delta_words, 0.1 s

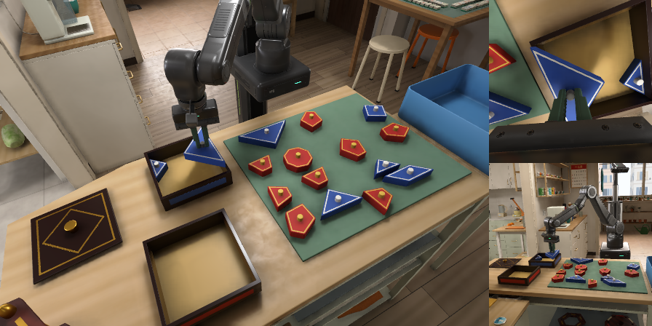R -147 518 585, 0 100 0, -98 0 -20, 13. Base. Camera 616, -4 72 69, 100 6 0

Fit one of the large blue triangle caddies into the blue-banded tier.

R left 2 near 1 tipaway 0 close 13 B500500500
